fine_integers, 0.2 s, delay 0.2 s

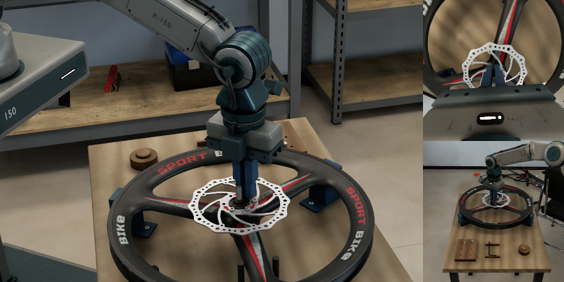R 721 -153 108, 0 1 -100, 100 -9 0, 6. Camera 1099 -1018 745, -39 77 -50, 90 42 -5
72137,-15271,10822,-23137,-21199,-58,624

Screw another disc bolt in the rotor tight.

72153,-15237,10809,-26150,-17377,-65,40
